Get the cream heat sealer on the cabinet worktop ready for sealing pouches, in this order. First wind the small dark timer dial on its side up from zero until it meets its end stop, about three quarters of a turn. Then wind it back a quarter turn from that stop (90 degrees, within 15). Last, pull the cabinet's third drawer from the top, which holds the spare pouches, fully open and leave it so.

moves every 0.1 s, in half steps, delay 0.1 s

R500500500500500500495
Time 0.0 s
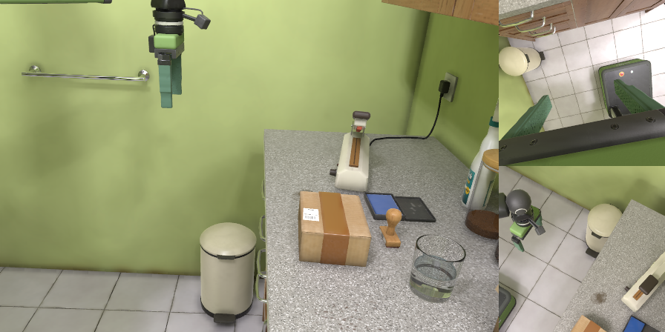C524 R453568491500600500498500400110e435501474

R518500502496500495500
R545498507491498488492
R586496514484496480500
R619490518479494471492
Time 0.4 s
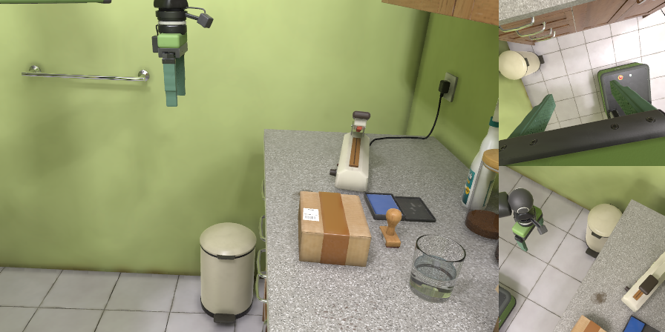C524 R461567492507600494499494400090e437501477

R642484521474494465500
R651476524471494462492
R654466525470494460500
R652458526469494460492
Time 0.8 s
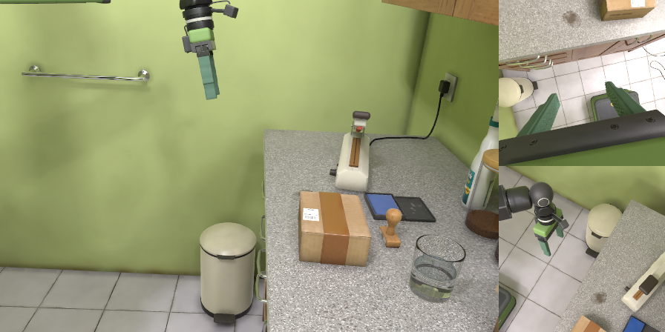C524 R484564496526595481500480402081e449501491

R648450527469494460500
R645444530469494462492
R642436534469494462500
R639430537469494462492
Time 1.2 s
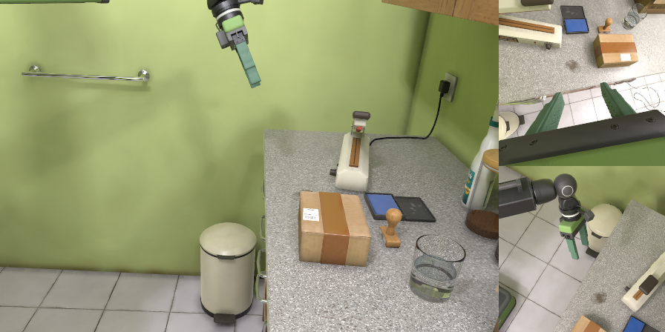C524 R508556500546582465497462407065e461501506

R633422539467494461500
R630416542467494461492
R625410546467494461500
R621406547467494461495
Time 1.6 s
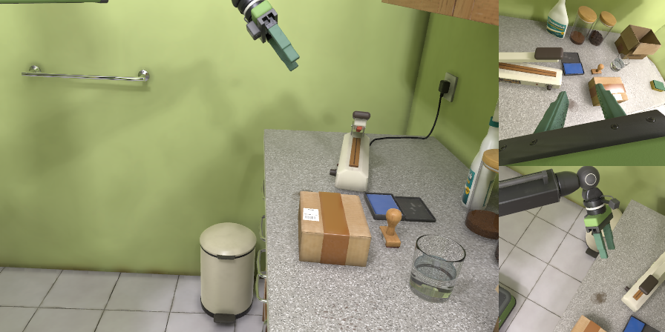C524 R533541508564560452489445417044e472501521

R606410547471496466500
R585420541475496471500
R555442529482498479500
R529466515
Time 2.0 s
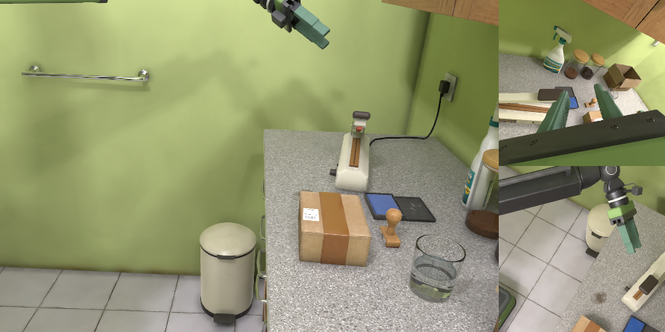C524 R547529515573542445481436426044e481501532

hold
hold
hold
hold
R500500500
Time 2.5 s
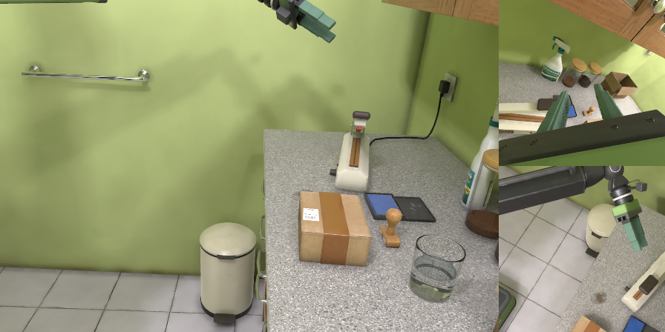C524 R548528515573540445480436426044e482501533

R500506500e500506500
R500516500e500516500
R500526500e500526500
R500536500e500536500
R500544500e500544500
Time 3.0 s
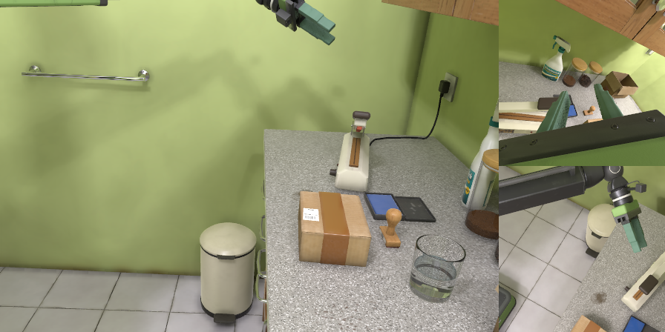C524 R548531515573540445480436426044e482504533

R500552500e500550500
R500560500e501554497
R502568499e503556497
R502570499e503556497
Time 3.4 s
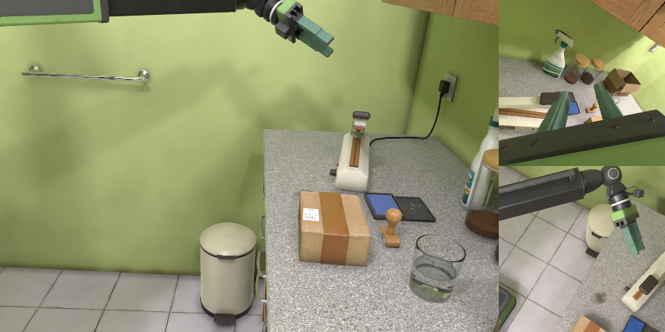C524 R548541515573541445481436426044e482513533

R502566499e501556497
R500562500e500556500
R500562500e499556498
R500562500e499556498
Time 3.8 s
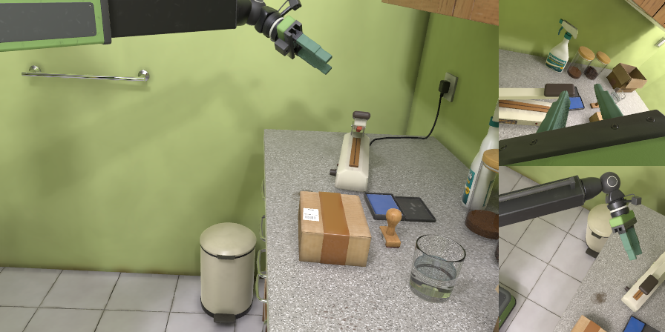C524 R548552515573542446481436425044e482523533

R500562500e500556500
R500560500e499556498
R500560500e499556498
R500560500e499556498
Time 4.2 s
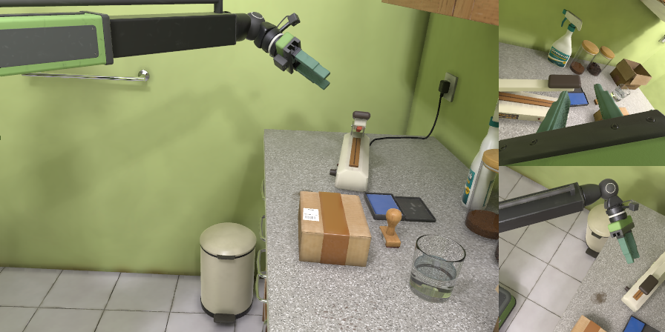C524 R548560515573542446481436425044e482533533

R500562500e499556498
R500562500e499556498
R500564500e499556498
R500562500e499556498
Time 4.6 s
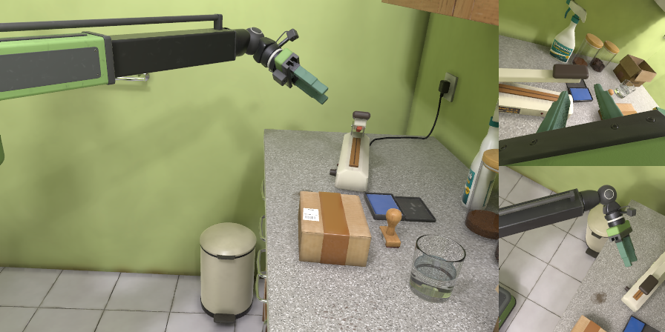C524 R548572515573542446481436425044e482543533

R500560500e499556498
R500562500e499556498
R500562500e499556498
R500562500e499556498
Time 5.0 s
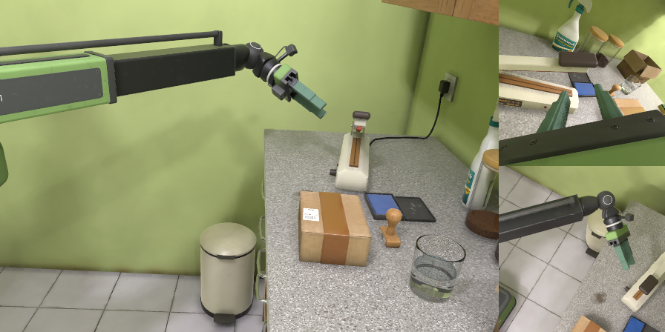C524 R548580515573542446481436425044e482553533

R500560500e499556498
R500562500e499556498
R500562500e499556498
R500562500e499556498
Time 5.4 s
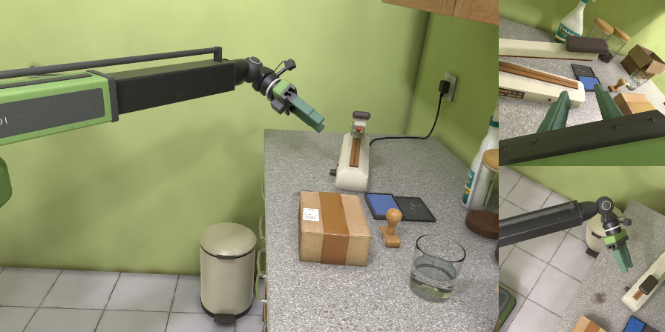C524 R548590515573542446481436425044e482563533

R500560500e499556498
R500560500e499556498
R500560500e499556498
R500562500e499556498
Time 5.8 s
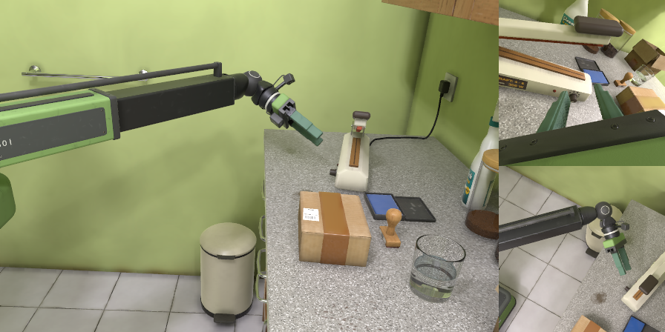C524 R548600515573542446481436425044e482573533

R500558500e499556498
R500554500e498556501
R500544500e496552501
R500534500e498540501
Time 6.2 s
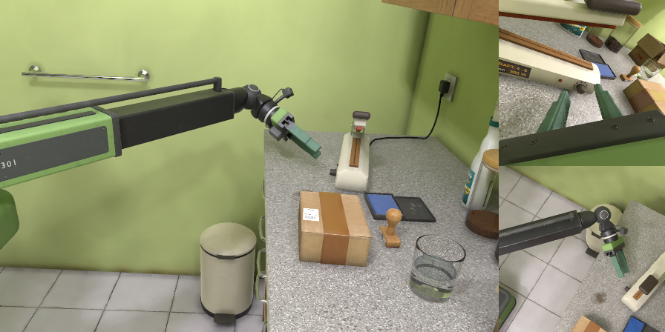C524 R548610515573541445481436426044e482583533

R500522500e498526501
R500512500e500514500
R500506500
hold
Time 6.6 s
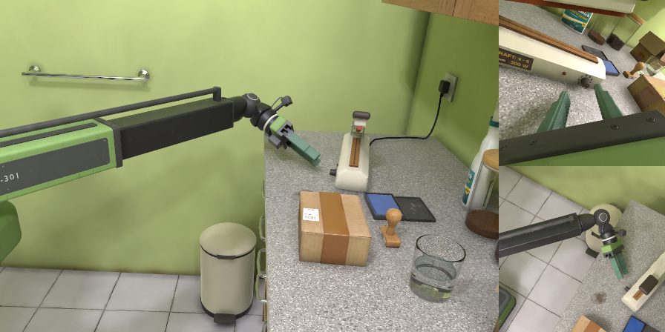C524 R548614515573540445480436426044e482587533

hold
R501500497500500500483
R507504491501502502500
R513508483501504504500
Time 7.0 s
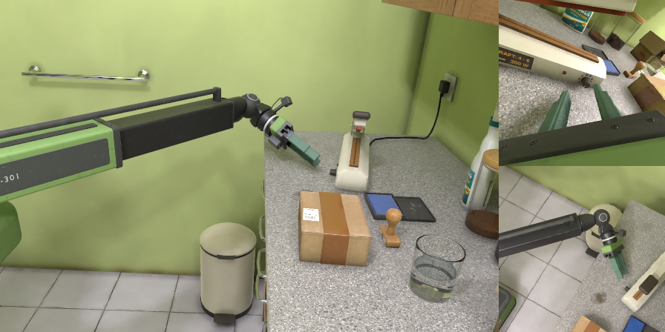C524 R548614515573541445480436426027e482587533

R521514471502506506500
R526518465501506508500
R529520464502508510500
R529518468502508510500
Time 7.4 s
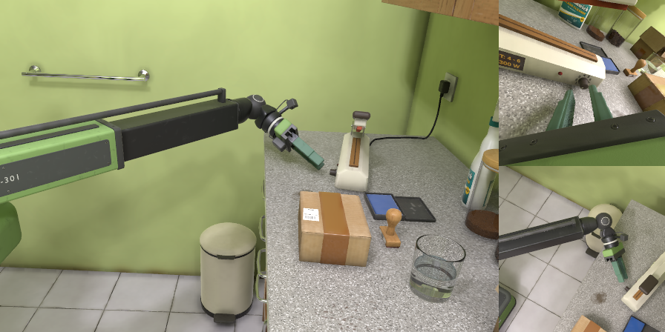C524 R551616510570544443480436426027e488587530

R527516475503506508500
R523512481502504506500
R516508490
R511504494501502502473
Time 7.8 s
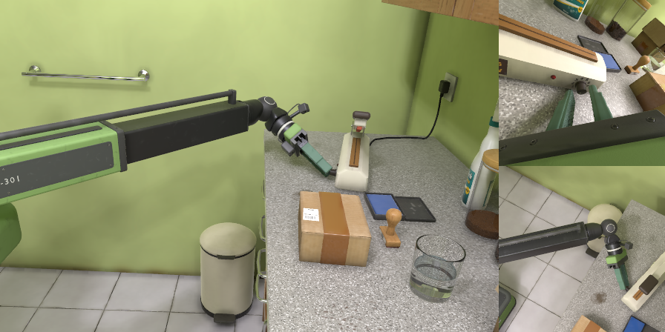C524 R556619506565548442481436426027e494587528

hold
hold
hold
R504504499502500499500
R504504501510496492500
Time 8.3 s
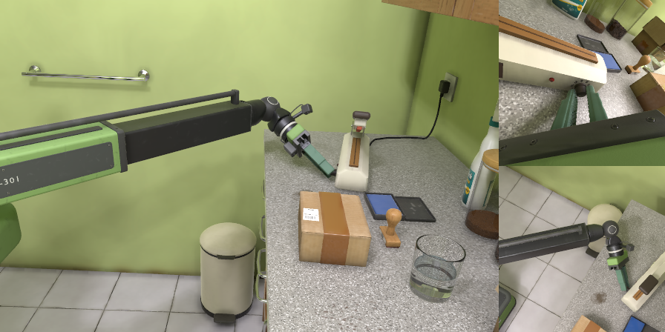C524 R556619505565548441480436426019e495587528

R504504501522492484500
R504506501539490473500
R505506502554490468500
R505508502564492466500
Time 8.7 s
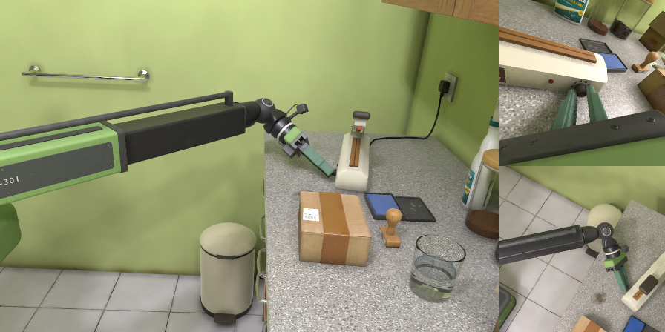C524 R557619506574548454477453415019e489587520

R505508502570496470500
R506508504573498473500
R506508504575500479500
R506508506575500483500
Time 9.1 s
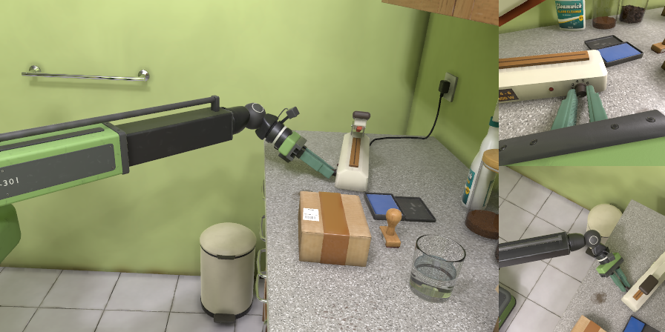C524 R557619506585549478475501403018e482587506

R506506506576498487500
R505506507576496494500
R505504507576494498500
R505504507569492503500
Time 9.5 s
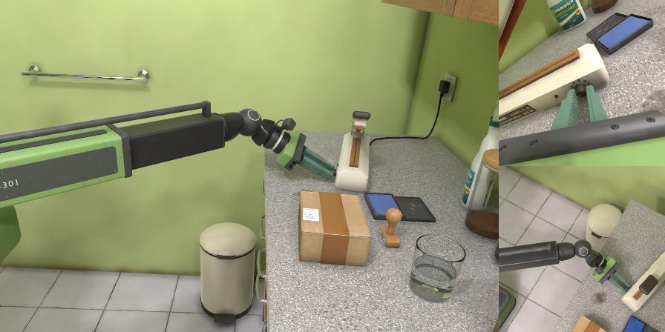C524 R557619507587549499478539411018e479587492

R505502507559492504500
R504502505544492505500
R506502504529494504510
R506502504516496503509
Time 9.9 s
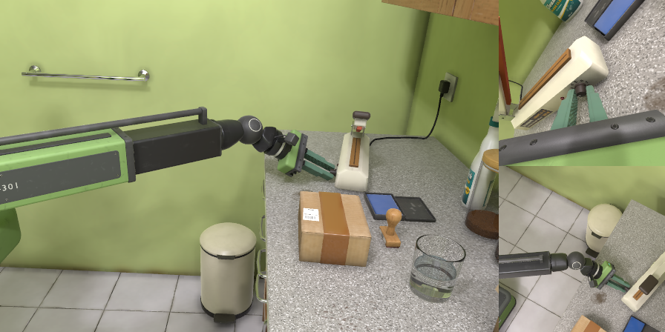C524 R557619507586548518480563425028e479587482

hold
hold
R502500499497502499500
R502502499484504497500
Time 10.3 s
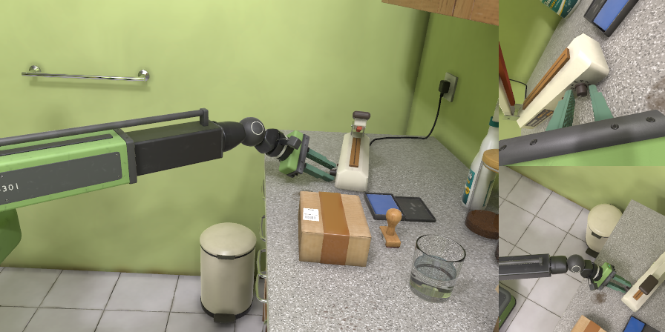C524 R557619507586548519480564426027e479587481

R502504499468508495500
R499506498445510496500
R499504498427510499500
R501504496416508503500
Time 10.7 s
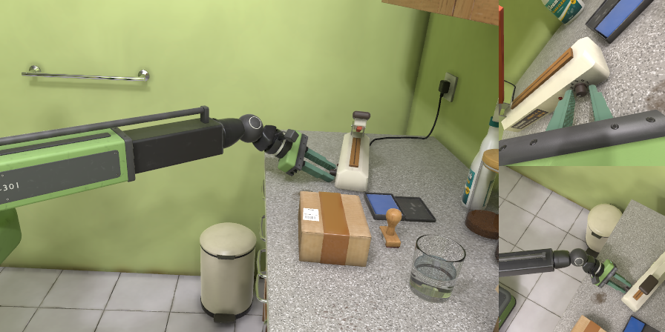C524 R558620507587549501477542412027e479587491

R501500496412504509500
R500500494412502515500
R498500494415502523500
R498500494417504528500
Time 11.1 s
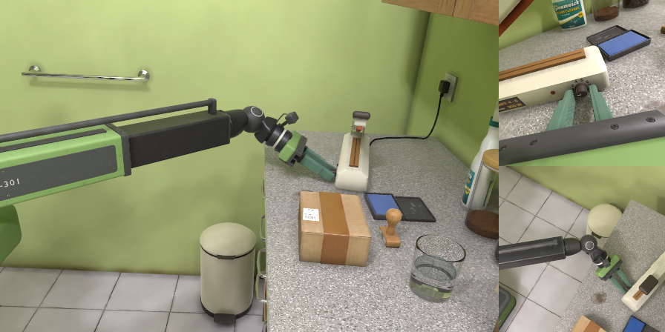C524 R557620506582549471475485404027e483587507

R497498497419504534500
R497498497428508537500
R497496497442510534500
R497498499459510528500
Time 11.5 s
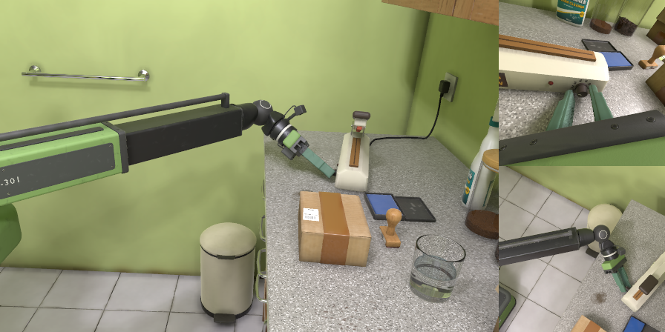C524 R557619506571549450479447418027e491587522

R499498498475508518473
R499500498487506511500
hold
hold
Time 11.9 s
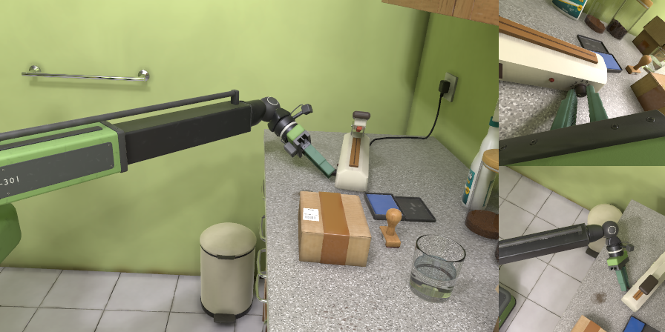C524 R557619505565548441480436426019e495587528

R501502502502498499500
R503504501512496491500
R503504501525492482500
R503506503545490471500
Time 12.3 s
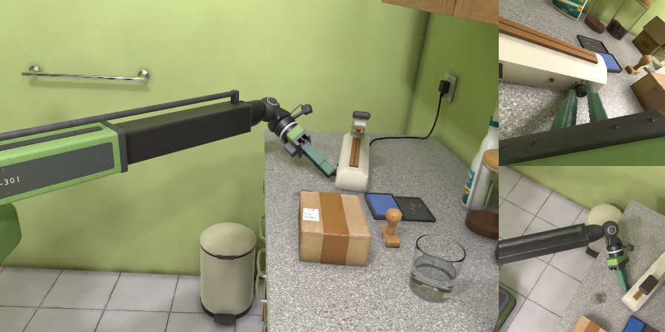C524 R557619505568548444479440423019e493587526

R503506503558488466500
R504506505568492465500
R504506505574494469500
R505506507578498474500
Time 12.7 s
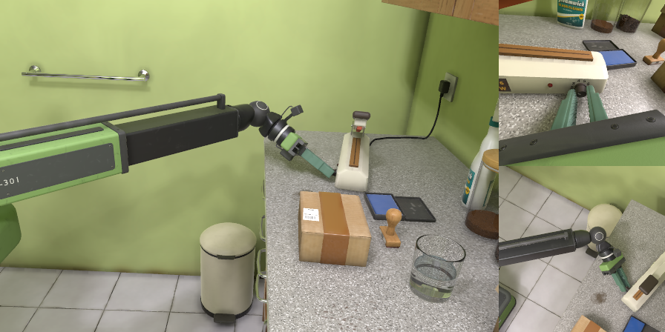C524 R557619506580549466475476406019e485587512

R505504507579500478500
R505504507581500483500
R503504508581498488500
R503504508581496494500
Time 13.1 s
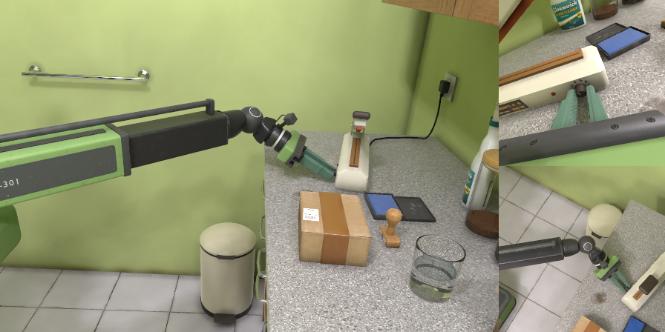C524 R557619507587549493476528407019e480587498

R503502508578492499500
R503500508570490504500
R502500506555490505500
R504500505536494504500
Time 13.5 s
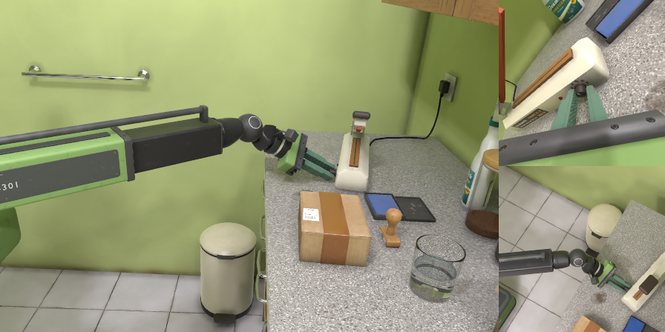C524 R557619507586548515480559421019e479587483

hold
R503502503
hold
hold
R500502500500500500500
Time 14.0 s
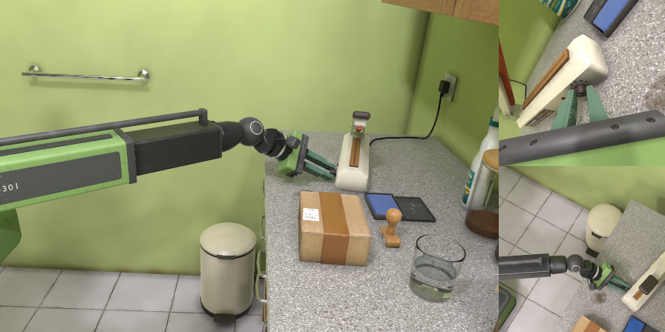C524 R557619507586548519480564426019e479587481

hold
hold
hold
R500500500
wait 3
R500500500500500500510
R500500500500500500508
hold
hold
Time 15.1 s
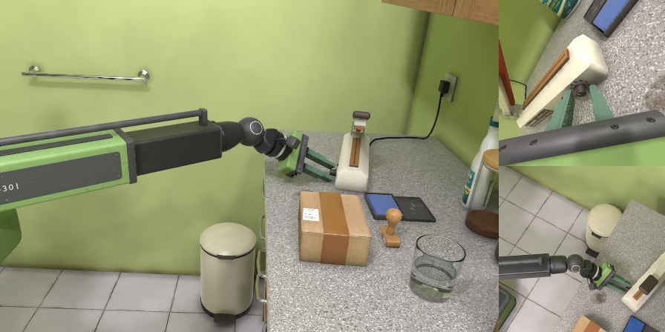C524 R557619507586548519480564426027e479587481

R500500500497500499500
R503502501484504497500
R505504502465508498500
R504506501441512496500
R504504499425510498500
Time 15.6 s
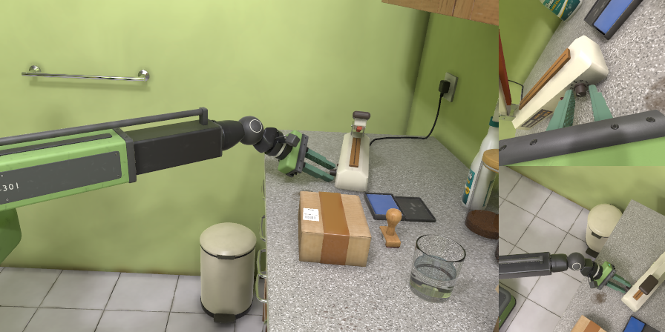C524 R557620507587549507478551417027e479587488

R502502495414508504500
R501500496412504511500
R500500494411502518500
R500498494415502523500
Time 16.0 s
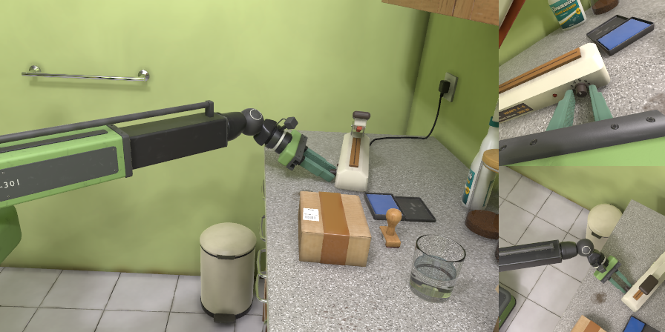C524 R558620506584550479475502403027e482587504

R501498496424502525500
R499498496437504525500
R499498498456504520500
R499498498471504515473
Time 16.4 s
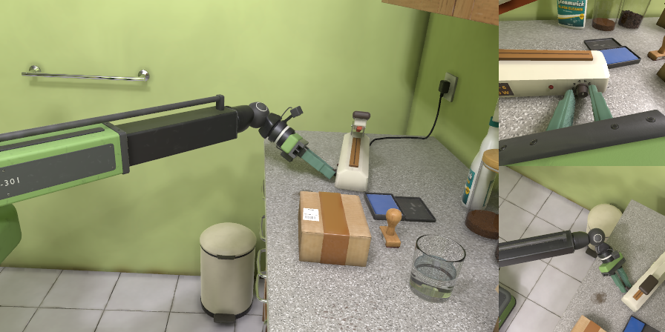C524 R558619506577549458476461411027e488587517

R498500501486502507500
R500500500
hold
R501502504504498499500
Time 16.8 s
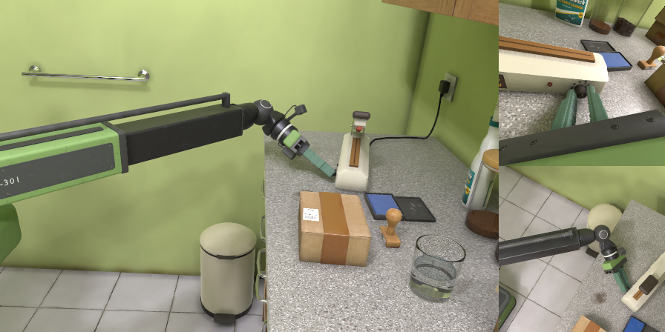C524 R557619505574549454477454414019e489587519

R501502504512498493500
R501502504527496486500
R502504506546496479500
R502504506559496476500
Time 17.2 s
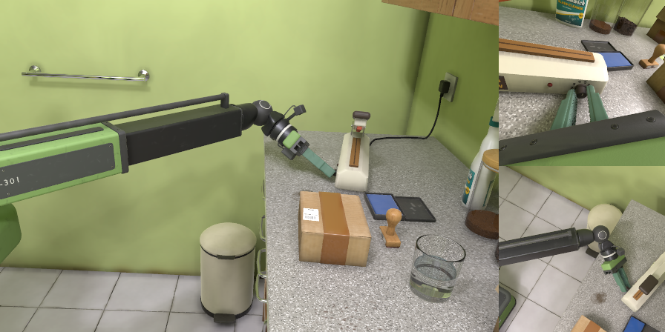C524 R557619505577549459476463410020e487587515

R503504508566498476500
R503504508569500479500
R503504508573500484500
R503502508572500487500
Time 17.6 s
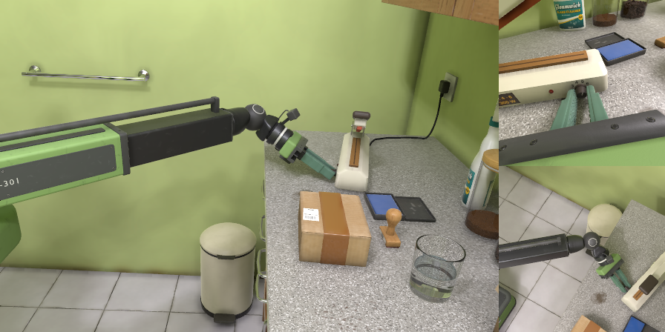C524 R558619506585549481474507404019e482587503

R501502508567498491500
R503502508556498497500
R502502506542496498500
R502502506528498501510
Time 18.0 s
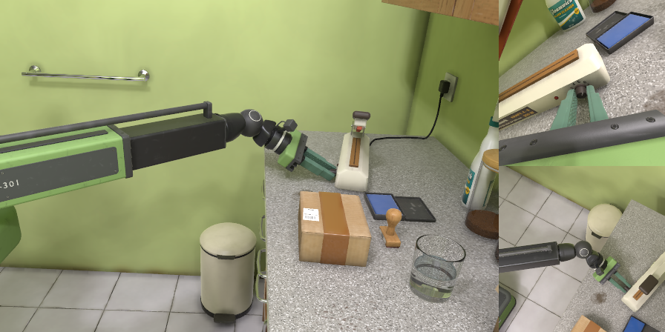C524 R558619507587549498476540411019e479587493

R502502506515498501508
hold
hold
R499500498496500499500
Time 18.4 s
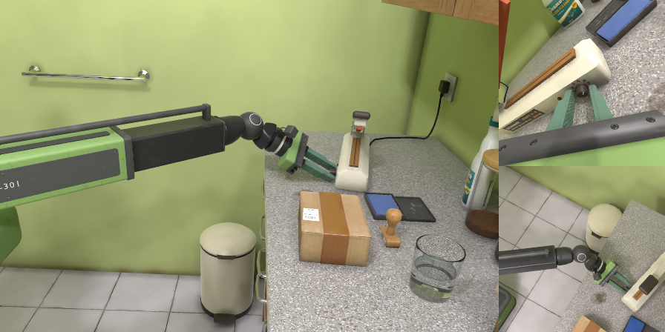C524 R558619507587549502477545414027e479587491

R499500498481502501500
R499502498462502501500
R499502498440502505500
R501502496423502511500
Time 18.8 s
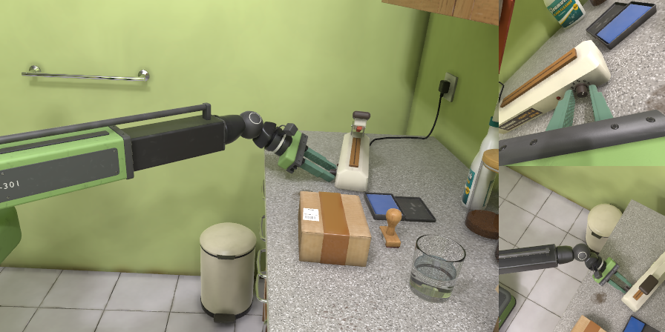C524 R558620507587549493476529407027e480587496

R500502494413502517500
R500500494413502523500
R498498494422502526500
R497496497435504526500
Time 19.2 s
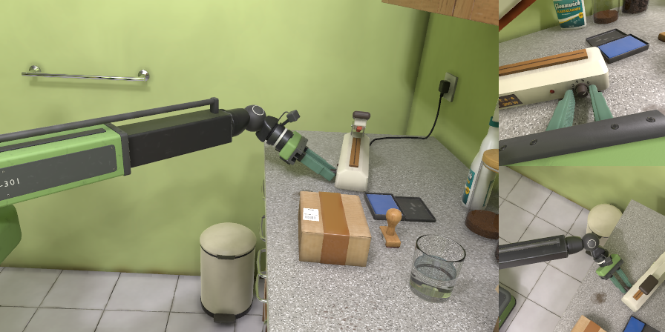C524 R558620506581549467475478406027e485587511

R499498496454504521500
R499498498471504515473
R499500498486502507500
hold
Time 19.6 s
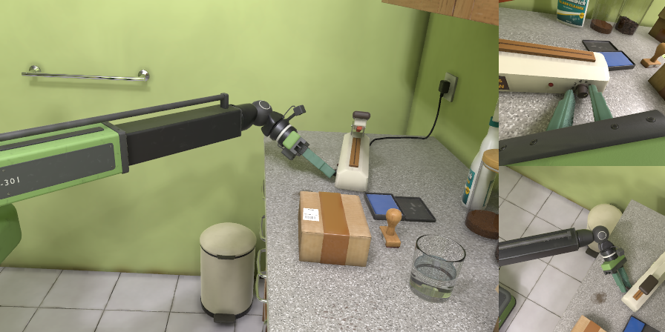C524 R557619505575549455477456413020e489587519

hold
R499500504504500499500
R501502504512498493500
R501502504527496486500
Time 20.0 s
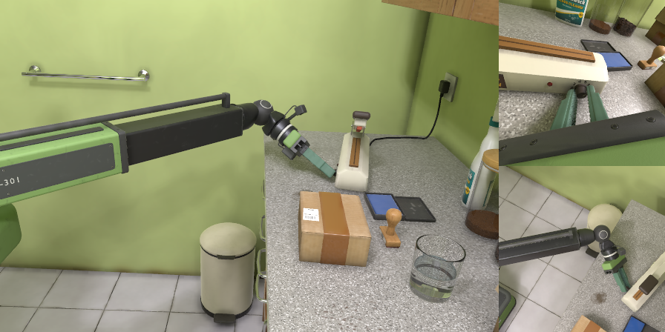C524 R557619505575549455477456413020e489587519

R502502506544496480500
R503502508559496474500
R503502508566498476500
R503502508571498479500
